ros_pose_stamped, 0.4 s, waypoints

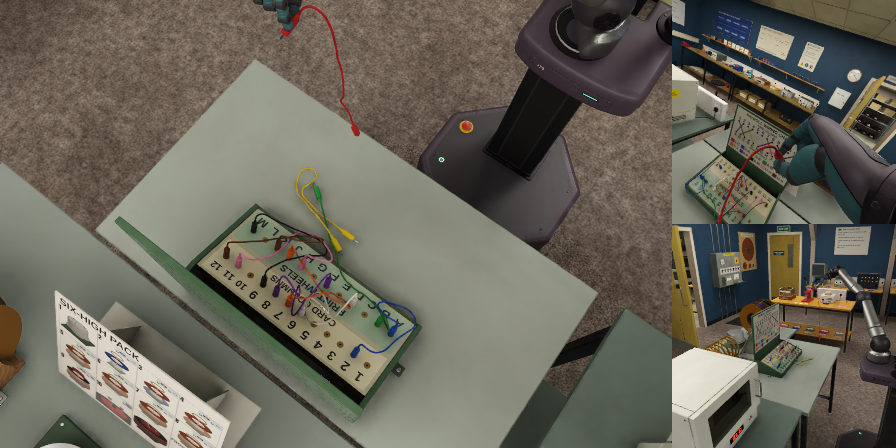R 595 -313 1466, 31 40 -86, 88 21 41, 0, tips 15 36 124, 16 58 126, 6 45 63, -10 43 56, -22 41 51. Base. Camera 993 70 2192, -25 -20 -95, -60 80 -1
pose: {position: {x: 0.5950, y: -0.3133, z: 1.4656}, orientation: {x: 0.569, y: 0.779, z: 0.262, w: 0.005}}
gripper: {position: 0.0003}
thumb: {thumb_x: 0.0152, thumb_y: 0.0359, thumb_z: 0.1241}
index: {index_x: 0.0157, index_y: 0.0578, index_z: 0.1258}
middle: {middle_x: 0.0064, middle_y: 0.0446, middle_z: 0.0630}
ring: {ring_x: -0.0099, ring_y: 0.0426, ring_z: 0.0563}
little: {little_x: -0.0222, little_y: 0.0414, little_z: 0.0510}
base: {forward: 0.0000, left: 0.0000, turn_left: 0.000}

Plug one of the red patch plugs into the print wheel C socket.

pose: {position: {x: 0.5929, y: -0.3111, z: 1.4696}, orientation: {x: 0.565, y: 0.781, z: 0.267, w: -0.002}}
gripper: {position: 0.0002}
thumb: {thumb_x: 0.0172, thumb_y: 0.0523, thumb_z: 0.1183}
index: {index_x: 0.0183, index_y: 0.0418, index_z: 0.1199}
middle: {middle_x: 0.0064, middle_y: 0.0446, middle_z: 0.0629}
ring: {ring_x: -0.0101, ring_y: 0.0429, ring_z: 0.0571}
little: {little_x: -0.0219, little_y: 0.0414, little_z: 0.0509}
